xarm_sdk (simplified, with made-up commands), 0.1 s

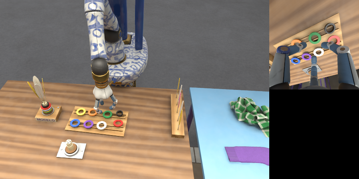R 458 9 86, 3 -1 -100, 85 53 2, 47, tips 0 -32 146, 27 16 145, -27 16 145. Base. Camera 1155 207 885, -72 -5 -69, -7 100 1
arm.set_servo_cartesian([457.8, 9.3, 85.9, 178.6, 1.4, 121.9])
arm.set_gripper_position(283)
arm.move_thumb(0.0, -32.4, 145.9)
arm.move_index(27.3, 15.5, 145.4)
arm.move_middle(-27.2, 15.5, 145.4)
base.move(0.0, 0.0, 0.0)

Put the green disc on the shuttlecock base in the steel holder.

arm.set_servo_cartesian([450.9, 12.5, 68.0, 179.8, 0.2, 121.5])
arm.set_gripper_position(320)
arm.move_thumb(0.0, -35.5, 146.6)
arm.move_index(30.6, 18.0, 146.3)
arm.move_middle(-30.6, 18.1, 146.1)
base.move(-0.1, 0.1, 0.0)
